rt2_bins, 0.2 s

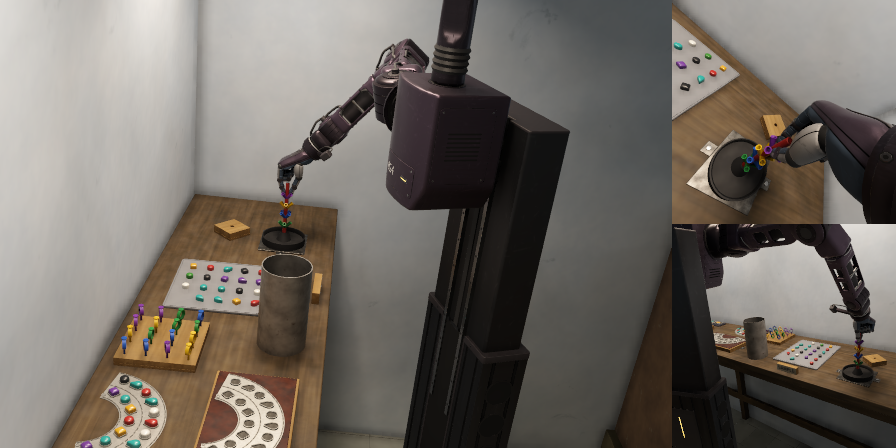R 164 -573 1006, 5 0 -100, 93 -36 4, 0, tips 13 30 105, 13 49 106, 5 37 58, -8 34 51, -18 34 46. Base. Camera 683 1199 1740, -32 -86 -41, -95 31 10

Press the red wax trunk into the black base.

0 128 129 129 128 128 128 255 128 126 128 128 130 129 128 128 128 128 128 128 128 128 128 128 128 128
